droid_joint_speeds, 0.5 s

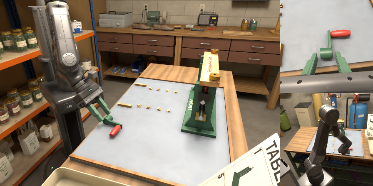R joints 18 32 115 83 26 58, 458 -33 46, 56 28 -78, 48 -88 3, 43. Torso joints 470. Base. Camera 1025 -314 468, -68 56 -47, 64 77 -1

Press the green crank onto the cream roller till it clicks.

[0.00, 0.01, -0.01, 0.00, 0.00, 0.00, 0.83, 0.000, 0.000, 0.000, 0.000]
